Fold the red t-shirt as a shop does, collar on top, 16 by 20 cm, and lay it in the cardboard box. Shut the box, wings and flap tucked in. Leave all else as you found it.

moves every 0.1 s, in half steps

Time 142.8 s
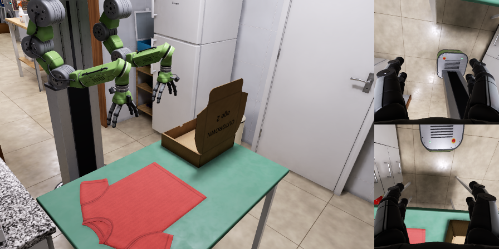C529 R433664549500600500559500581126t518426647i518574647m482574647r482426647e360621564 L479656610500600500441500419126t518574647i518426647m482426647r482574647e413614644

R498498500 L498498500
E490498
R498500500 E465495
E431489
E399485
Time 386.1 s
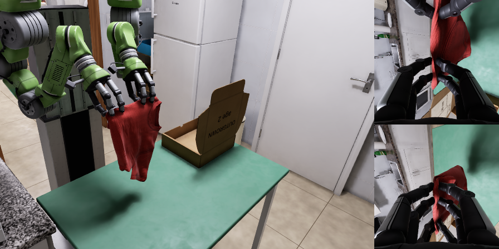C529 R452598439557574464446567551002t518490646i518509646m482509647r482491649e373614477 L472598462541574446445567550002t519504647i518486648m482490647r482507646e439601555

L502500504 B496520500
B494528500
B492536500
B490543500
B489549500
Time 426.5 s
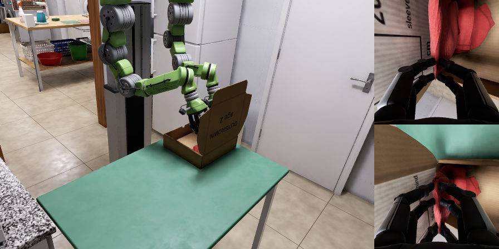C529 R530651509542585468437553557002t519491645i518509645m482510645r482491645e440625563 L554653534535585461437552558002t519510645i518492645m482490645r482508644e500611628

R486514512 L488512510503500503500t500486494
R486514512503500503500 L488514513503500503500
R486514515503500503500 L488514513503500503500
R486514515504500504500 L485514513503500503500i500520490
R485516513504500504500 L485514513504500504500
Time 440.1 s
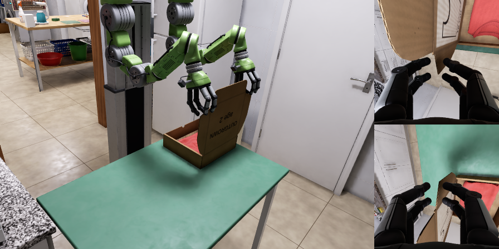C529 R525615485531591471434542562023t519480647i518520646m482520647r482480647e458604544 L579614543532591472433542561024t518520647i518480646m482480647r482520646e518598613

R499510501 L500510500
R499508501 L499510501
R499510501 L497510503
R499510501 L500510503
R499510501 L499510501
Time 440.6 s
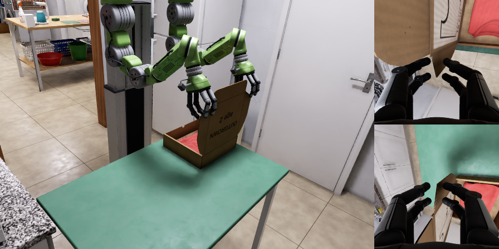C529 R525618485531591471434542562023t519480647i518520646m482520647r482480647e458605544 L579618543532591472433542561024t518520647i518480646m482480647r482520646e517599613

R499510501 L499510501
R499510501 L499510501
R499508501 L500510503
R499510501 L499510501
R499510501 L499510501
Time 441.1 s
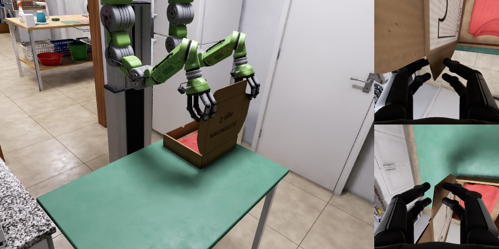C529 R525621485531591471434542562023t519480647i518520646m482520647r482480647e457607545 L579621543532591472433542561024t518520647i518480646m482480647r482520646e517601614

R499510501 L499510501
R499508501 L499510501
L499506501
hold
R499500501
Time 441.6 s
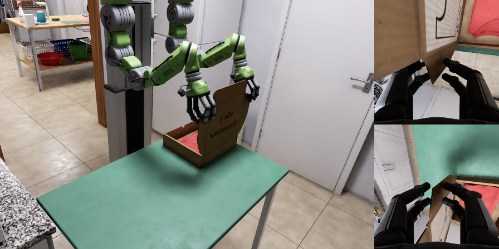C529 R525623485531591471434542562023t519480647i518520646m482520647r482480647e457608545 L579623543532591472433542561024t518520647i518480646m482480647r482520646e517602614

hold
Rt500503500i500498500m500497500r500503500 Lt500497500i500502500m500503500r500498500
Rt500505500i500496500m500495500r500505500 Lt500495500i500505500m500505500r500495500
R499498504500502500500t500505500i500495500m500495500r500505500 L499500501499498501500t500495500m500505500
R499498504501504499500t500501500i500498500m500499500r500501500 L499500501497496503500t500499500i500501500m500501500r500499500
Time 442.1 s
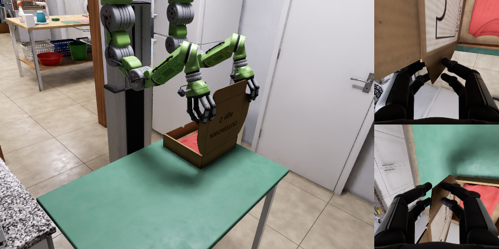C529 R525623485531591471434542562016t519485647i518517646m482516647r482484647e457608545 L579623543531591472433542561016t518516647i518484646m482484647r482516646e517602614

R500498503501506499500t500505498i500494498m500493498r500507498 L497498503497494500500t500495499i500507498m500507498r500493498
R499498501501506499500t500501500i500498500m500499500r500501500 L496498502497494500500t500499500i500502500m500501500r500498500
R497498503501504499500 L497498500499496501500t500495498i500506498m500507498r500494498
R497498503503504497500 L499498501497496503500t500501500i500499501m500498501r500501501
R500498503503506497500 L499498501497494503500
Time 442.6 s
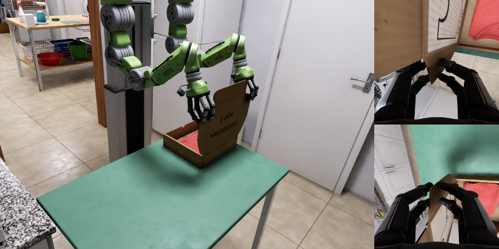C529 R525623485531591472438542566012t519486647i518514646m482514646r482486646e457608545 L579623543531590471430543557008t518512646i518488645m482489646r482512645e516602615

R500498503501506499500 L497500503497494503500t500502501
R500498503501506499500 L496498502499494501500
R497498503503508497500 L496498502497492503500
R497498503503510497500 L496498502497492503500i500499500
R497500503504516496500 L497498503493484505500
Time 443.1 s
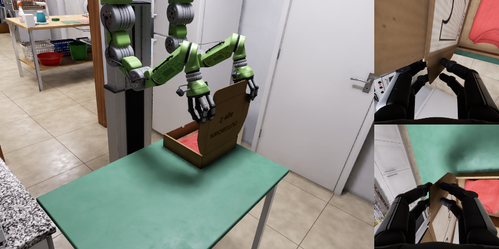C529 R525623485531591471443542570012t519486647i518514646m482514647r482486647e457609545 L578623543531591471425542552012t518514646i518486646m482486647r482514646e516601615

R497500506507522493500 L496498504492476506500
R495498506510526490500 L495500506492472509500
R493498507510528490500 L492500506490472510500
R492498509511530491500 L490498507489472509500
R493498510511530491500 L490498507489470509500m500502499
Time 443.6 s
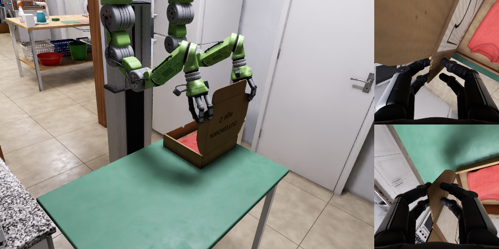C529 R525623486531590471463540584013t519485647i518514646m482516647r482486647e456610546 L577623543531591471413539530013t518515647i518486646m482484647r482514646e515601616

R495500509510530490500m500497499 L492498506489470509500
R495500509510530490500 L492500506489470509500m500504499
R496500510511530491500m500495499 L490500505490470510500t500497499
R495500512511528491500t500503498 L489500503490472510500m500506498
R496500510511528491500t500504498m500494498 L490500502489472509500m500507498
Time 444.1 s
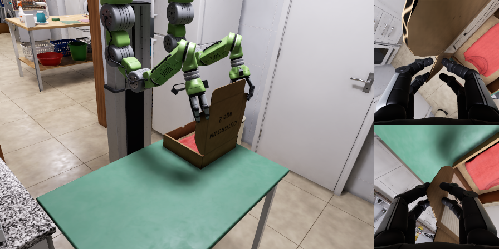C529 R523623489531591471493533594015t518482648i518514646m482518648r482486647e456611547 L575623545531591471405532500015t518516647i518486646m482481648r482514646e513600618

R496500510510528490500t500506498m500493498 L490500502489472509500t501496499m500509497
R499498510508528491500t500504499i500499500r500502500 L490500502492472509500t501495499m500510497
R499498510508528491500t500508497i500492497m500488496r500508497 L490498502492474509500m500511496
R499500510510526493500t500512495i500486494m500482493r500515494 L492498500490474507500t501494498m500511496
R499500510510524493500t500514495i500485494m500481492r500515494 L492498500490474507500m500512496
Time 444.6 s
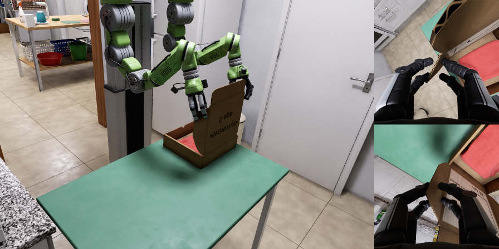C529 R523623491531591471518524595008t518484646i518508644m482515647r482493644e455613548 L573623545531591471406524474015t518516648i518486646m482482647r482514646e512600619

R499498510508524491500t500511496i500491496m500484493r500509496 L490500502490476507500m500512496
R498496509508524491500t500507498i500499500m500487495r500503499 L490498502490476507500t501494497m500512496
R498496509508522491500t500504498i500503501m500491496r500499500 L492498500490478507500t501494497m500512496
R499498507507522493500t500502499i500505502m500493497r500497501 L492498500493478507500t501493497m500512496
R500498508507520493500t500501500i500506503m500495499r500496502 L493498499493480507500m500512497
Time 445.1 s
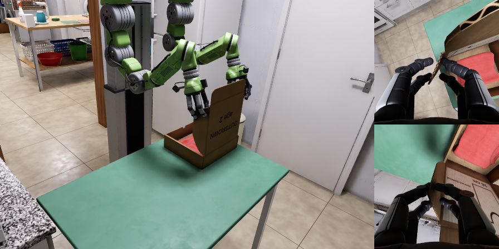C529 R523623492531591471539516591002t518486646i518504643m482514646r482495644e455614548 L571623545531591471413515454014t519516647i518486646m482485646r482514646e511599620

R502498507505518494500i500506503m500497499r500496502 L494498500493482505500
R500498506505516494500t500504499i500502501m500496499r500498501 L494498500493484505500
R499498507504514496500t500504499i500502501m500497499 L494498500496486504500t500493498m500509497
R497498506503508497500m500497499r500498500 L496498502497492503500
Rt500503499i500502501m500498499 Lt499493498
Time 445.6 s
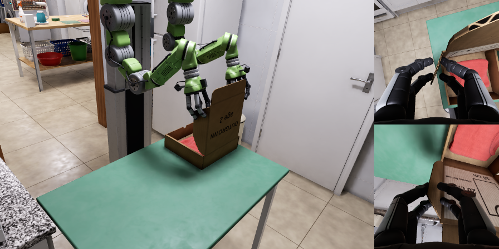C529 R523623493531591471550510586010t518483647i518509645m482514647r482492645e456614549 L570623544531591472418510443013t519514647i518486646m482487646r482514646e510598620

Ri500502501r500497501 L499498501m500508497
Ri500502501
Ri500502500m500498499 Lm500507497
R500500503501502499500i500501500 L499498501497498500500
R500498503503508497500 L496498502496492502500t500495497
R500498506504512496500t501505498i500498499m499495498r500502499 L494498500496486504500m500507498
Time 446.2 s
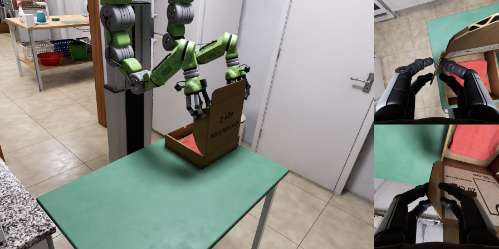C529 R523623494531591471552509585013t518482647i518512646m482516647r482489646e456614549 L570623544531590471420509441012t518513647i518486646m482486646r482514646e510598620

R502498507505516494500t501507498i500496498m499493498r500504498 L493498499495482506500m500507498
R503498508507520493500t501508497i500494498m499491497r500506498 L493498499492480506500t500496498
R503498508508522494500t500509497i500494498m499490497r500506498 L491500498492478506500t500496499
R502498510510524493500 L493500496492476506500t500497499e498502496
R503498508508526491500t500506499i500499500m499493498r500501500 L493500496492476509500e501502496
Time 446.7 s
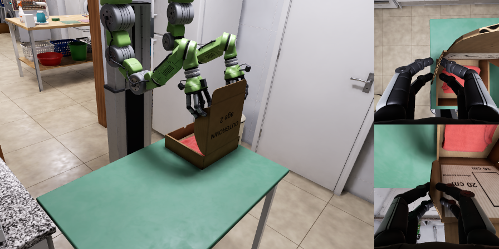C529 R524623495531591472567501575004t518485646i518505644m482513647r482495644e456615549 L569623543532590471431501427011t518513646i518486646m482486647r482514646e509598620

R502498507508524491500t500503499i500503501m499496498r500497501e501500501 L493498496492476509500t500497499m500507497e501500496
R502498507508522491500t500502499i500504501r500496501 L493498496490476507500
R502500507507522493500t500502499i500505502m499497499r500495502 L493500496492478506500t500498499
R502500507505520494500t500502499m499498499 L493500499493482505500t500498500
R502498507505516494500i500503501r500497501 L496498499495486506500m500506498
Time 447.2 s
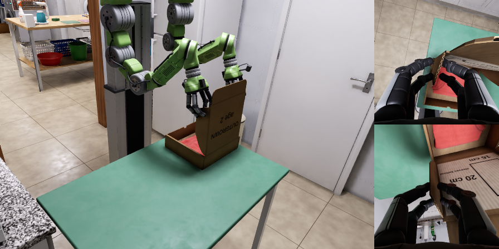C529 R525623496531591471580492559009t518484647i518510645m482514647r482491645e457615549 L567623542531590471447491415012t518513646i518486646m482487646r482514646e509598620

L497498500496490504500m500505498
Ri500501500r500499500
Rt500506498i500497499m499495499r500503499
Rt500508498i500494498m499493498r500506498 Lm500505498
Rt500508497i500493497m499491497r500507497 Lt501498499m500505499
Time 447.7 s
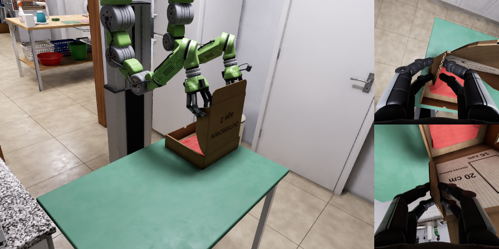C529 R525623497531591471582490556010t518484646i518510645m482514647r482491645e457615549 L567623542531591471451489414012t518513647i518486646m482486646r482514646e509597620

R501500501t500506498i500496498m499492497r500504498 L500500500 B499500500
R504500498t500503499i500501500m499495498r500499500 L503500497t500499499 B498500500
R505498494t500502500i500504502m499496499r500496502 L504500496t500499499 B496500500
R507498493t500501500i500505502m499498499r500495502 L507500493 B494500500
R510498490i500504502r500496502 L510498490m500504499 B492500500
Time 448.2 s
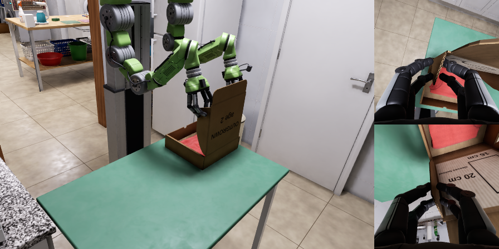C529 R526623497531591471582490557007t518485647i518508645m482513647r482492645e457615549 L567623542531591471451489414013t519514646i518486646m482487646r482514646e509597619

R512500490t500501499i500503501m499499499r500497501 L512498490 B490500500
R514500488i500503501r500497501 L514498488 B489500500
R515498487 L515500487 B488500500
R518498484t500503499i500499500m500498500r500501500 L518500484 B487500500
R522498482t501507498i500494498m500493498r500506498 L520498481m500504499 B485500500
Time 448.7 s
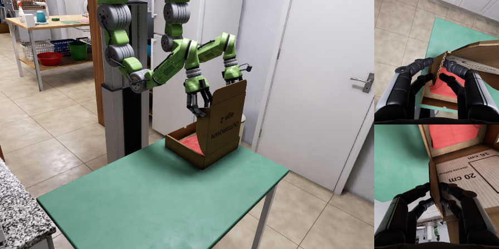C529 R525623497531591471582490556012t518484646i518512646m482514646r482489646e456613551 L567623542531591471451489414013t519514646i518486646m482486647r482514646e508595619

R522498482t501510497i500491496m500489496r500509496 L520498481m500503499 B484500500
R522498482t500509497i500493497m499491497 L520500481t500498500 B484500500
R520498481t500505498i500498499m499493498r500502499 L522498479 B484500500
R522498479t500502499i500503501m499496498r500497501 L523498478t500498500 B483500500
R523498478t500501500i500504502m499497499r500496502 L522500479 B483500500
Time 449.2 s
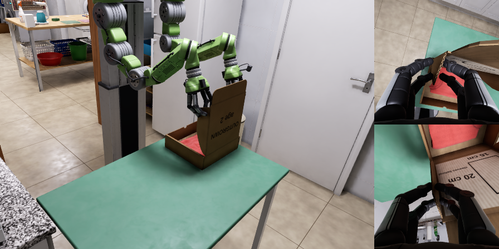C529 R526623497531591471582490557002t519487646i518505643m482512646r482495643e455610552 L567623542531591471451489414013t519514647i518486646m482486647r482514646e506593619

R522498479i500505502m499498499r500496502 L520500481 B484500500
R520498481t500501500i500504502m500499500r500496502 L522500482 B484500500
R522498479i500503501 L523500481 B484500500
R520498481i500502501m500499500 L520498481 B485500500
R519498485i500502501r500498501 L519498482 B486500500
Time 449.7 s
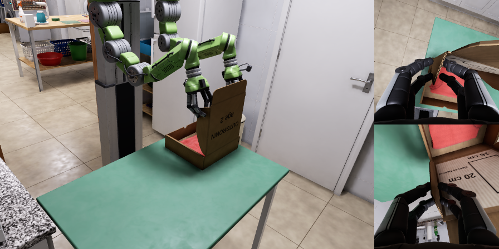C529 R525623497531591471582490556009t519485647i518510645m482514647r482490646e453606554 L567623542531591471451489414013t519514647i518486646m482486647r482514646e504589620

R518498487t500502499 L518500484 B487500500
R516498485 L515500487 B488500500
R514498488t500502499i500501500 L514498488 B490500500
R511498491 L512500490t500499499 B491500500
R510500493 L510500493m500504498 B493500500
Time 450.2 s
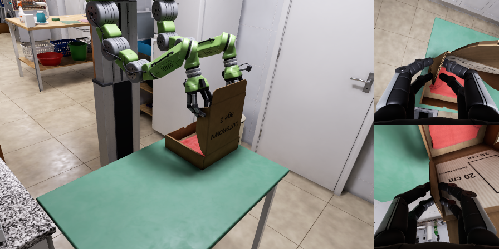C529 R525623497531591471582490556011t518484647i518512646m482514647r482489646e452603556 L567623542531591471451489414012t519514647i518486646m482486647r482514646e503587620

R507498495 L505498494 B494500500
R504498498m500499500 L503498497 B496500500
R503498500 L501498499
Rr500499500
Lm500504499
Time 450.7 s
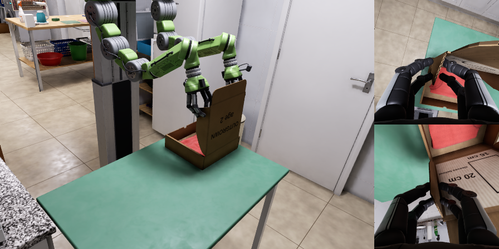C529 R525623497531590471582490556012t518484647i518512646m482514647r482489646e451602556 L567623542531591471451489413013t518514646i518486646m482485646r482514646e503586620

hold
Lt499499500
hold
hold
R499498501499496501500t500506498i500496498m500495498r500505498 L499498501501504499500t501500500i500505500m500501500r500495500
R499498501497492503500t500509497i500492497m500491496r500509496 L499498501503508497500m500501500
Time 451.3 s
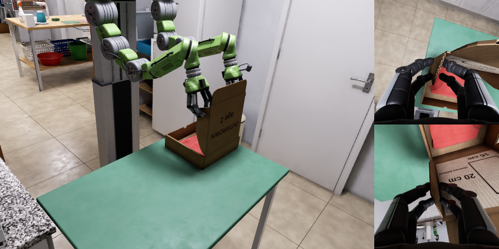C529 R525623497531591471581491558009t518485646i518510645m482513647r482490646e451602556 L567623542531591471449490414011t518514647i518487647m482485647r482512647e503586620

R500498503497490503500i500492497m500491496 L497498503503510497500t501501500m500500499
R499498504497490503500i500494498r500506498 L497500503504512496500i500505500m500501500r500495500
R497496503494488503500m500492497 L497498503504512496500i500505500r500495500
R497496503494488503500 L499498501504514496500i500505500m500501500
R499496504496488504500m500493498r500504499 L499498501504514496500t500497499i500502498m500505498r500498498
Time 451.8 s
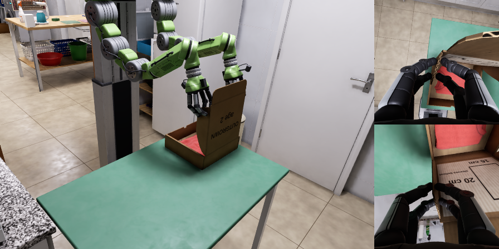C529 R525623497531591471574496567000t518488646i518504643m482510645r482494644e451602556 L567623542531591471439496421006t519515647i518493647m482483647r482505647e503587620

R500498503496488504500m500494498r500504498 L497498500504512496500t500494498i500507496m500510496r500494496
R500498503496488504500 L496498502504510496500t500493498i500509495m500512496r500493496
R499498504497490503500i500497499m500496498r500506497 L496498502503510497500t500495498m500511496r500494497
Rm500497499r500507497
Rr500508497 Li500509496m500508497
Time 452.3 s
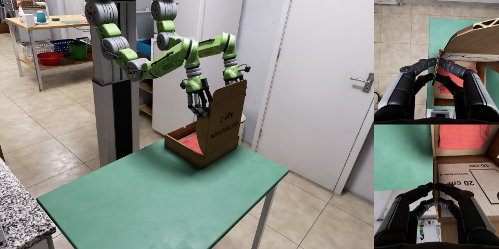C529 R525623497531591471569499572000t518489646i518504643m482509645r482493645e451602556 L567623542531591471433499425000t519509645i518494646m482487646r482503644e503587620

Rm500498500 Lr500494498
Rr500508496
hold
Rt500504499r500509496
hold
Ri500496498
hold
R498500509500502497500 L493498502499498499500r500494497
R495500512498504496500 L490498505496496499500
R493500513498504493500 L488498508493496499500
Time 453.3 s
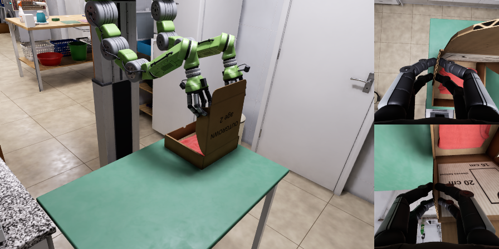C529 R525623497532590470570499571000t518488646i518504643m482509646r482493644e450603557 L567623543532590471435499424000t519509645i518494646m482487646r482502644e502588621

R492500514498506493500 L486500509491494498500
R488502516497506492500 L483502509490494496500
R488504516497506492500 L483502509491494495500
R487504518498508490500 L482502511491492495500
R485506519498508490500 L481504512490492496500
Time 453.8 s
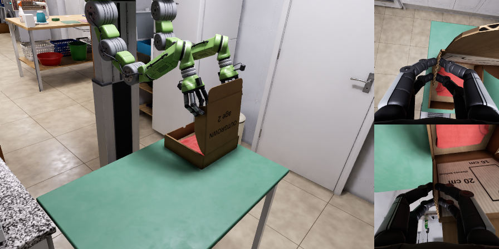C529 R522624500537587466574495567000t518488646i518504643m482509646r482494644e446609561 L564624545537587466439495421000t519510645i518494646m482487646r482502644e497593626

R485508519497508489500 L479504514490492496500
R484508520497508489500 L478504515488494495500
R480510522494504489500 L477506519488496492500
R478510523491502489500 L475508521490498490500
R475512524491500489500 L475510521488498489500
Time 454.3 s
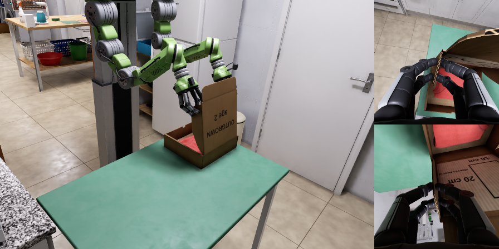C529 R518626504543581460576491564000t518488646i518504643m482510646r482495644e438617568 L559626549543581460442491419000t519510645i518494646m482487646r482502644e490600635

R474514525491500489500 L473510521488500489500
R474514525490500488500 L473512521488500489500
R476516526490500488500t500503499i500496498m500495498 L474514522490500488500i500507497
R476518526490500488500 L474516522490500488500
R477518525490500488500 L474516522488500489500
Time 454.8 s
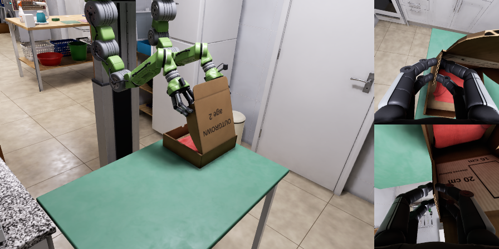C529 R512629510551572452575490565000t518488646i518504643m482510646r482495644e426625577 L553629555551572453441490420000t519510645i518494646m482487646r482502644e482608646

R477518525491500489500 L474516522488500489500
R477520525491500489500 L474516522490500490500
R478520523493500490500 L474516519491500492500
R480522522494500492500 L475518518491500492500
R478522521494500492500 L478518518493500490500t500498500
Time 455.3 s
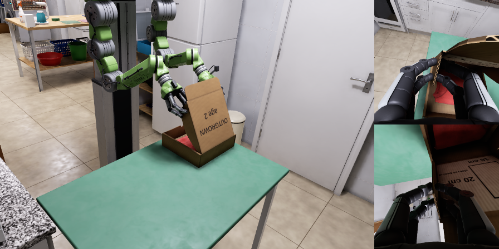C529 R506633515557563447574489566000t518488646i518504643m482510646r482495644e414630586 L547633560557563447440488421000t519510645i518494646m482487646r482502644e474614657

R480522519494500492500 L479518516494500492500
R482522519494500492500 L481518515493500493500
R484520518495500493500 L481516515493500493500
R485520516497500494500 L482516513494500495500
R485518516497500494500 L483514512494500495500
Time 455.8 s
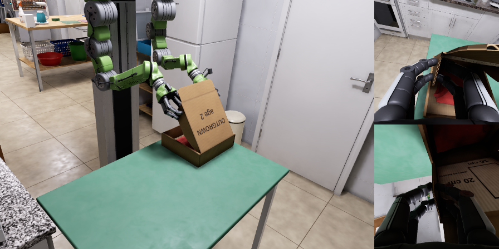C529 R502637519561555444573487567000t518488647i518504643m482510646r482495644e403632592 L543638564561555444439487422000t519510645i518494645m482487646r482502644e469617666

R486518515497500494500 L485514510496500496500
R489516512496500496500 L488512510496500496500
R493510510
hold
hold
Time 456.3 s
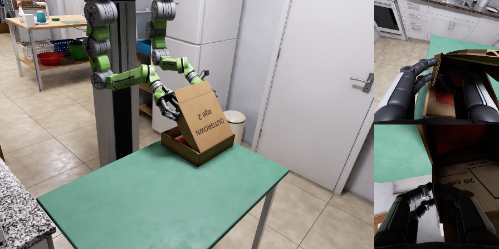C529 R500639521563551442573487567000t518488647i518504643m482510646r482494644e398632595 L541640566563552442439487422000t519510645i518494645m482487646r482502644e467618670

L497500500
Lr500493497
R496508504501500499500 L494504503500500500500
R495512506 L492508503499500499500
R493514507500500497500 L490510505497500497500
R495514506 L493508505497500497500t500498499
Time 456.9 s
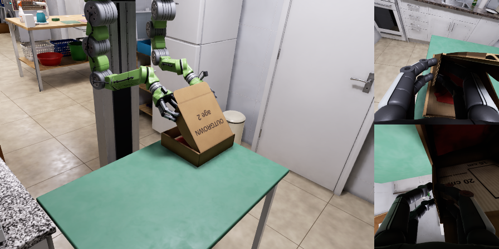C529 R499641522564550441573486567000t518488647i518504643m482510646r482495644e397632597 L540641566564550441439487422000t519510645i518494645m482487646r482502645e466618672

R495514506499500499500 L493510505r500493496
R495516506499500499500 L492510503499500499500i500506498
R495516506500500497500 L490510505497500497500
R495516506500500497500r500506497 L493510505497500497500
R495516506500502497500t500505498m500496499 L493510505497500497500
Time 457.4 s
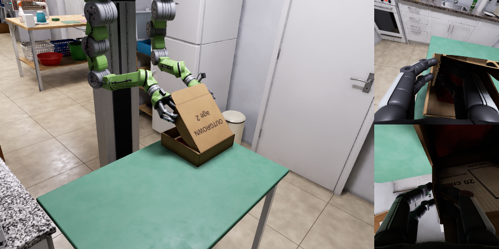C529 R498644523565547440572486568000t518488647i518504643m482510646r482495643e393632599 L539644568565546440438486422000t519510645i518494645m482487646r482502645e465619674

R495516506499502499500 L493510505497500497500
R495516506497500497500 L494510503497500497500m500509496
R495516506 L494510503497500497500
R495516506500500497500 L493510505497500497500
R495516506498500496500 L493510505497500497500
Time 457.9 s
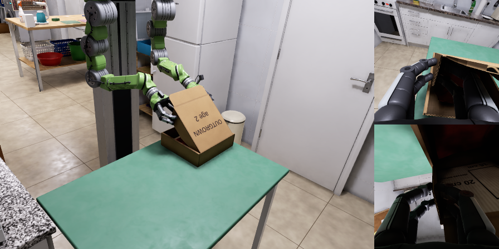C529 R497646524567543439572485568000t518488647i518504643m482510646r482495643e390632600 L538646569567543439438486423000t519510645i518494645m482487646r482502644e464620677

R495516506497500497500 L494510503497500497500
R496516504499500499500 L494510503497500497500
R495516506499500499500 L493510505497500497500
R495516506497500497500 L494512503497500497500
R495518506 L494512503497500497500
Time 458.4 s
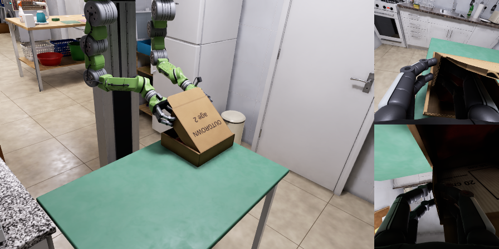C529 R495649525568539437571486569000t518488647i518504643m482510646r482495643e387631602 L537649570568538438438486423000t519510645i518494645m482487646r482502644e463621679

R496516504500500497500 L494510503497500497500
R496516504498500496500 L494510503497500497500
R496516504497500497500 L494510503
R496518504499500499500 L494512503497500497500
R496516504500500497500 L494510503497500497500
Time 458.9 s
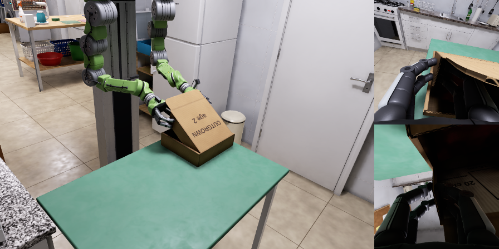C529 R495651526569535437571485569000t518488647i518504643m482510646r482495643e384631603 L536652571569535437437485424000t519510645i518494645m482487646r482502645e463622681

R496516504497500497500 L494512503497500497500
R497516506497502497500 L494510503497502497500
R497514506 L496508502
L497502500500500500500
Lr500492496
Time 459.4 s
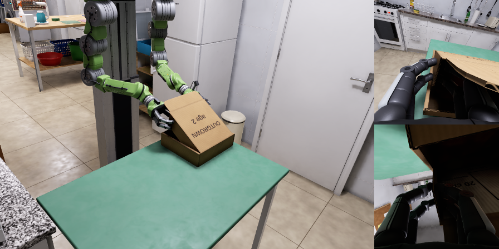C529 R494654526569532435571485569000t518488647i518504643m482510646r482495643e383631603 L535654571569532436437485424000t519510645i518494646m482487646r482502645e462623682

hold
Rt501504498r500505498
Rt500502499i500499499m500498499r500502499
Rt500499500i500501500m500501500r500500501 Li500506498
Rr500499500
Rt500498500i500502500m500502500r500499500
Rt500498500i500503500m500503500r500498499
Rt500497499i500505500m500505500r500497499
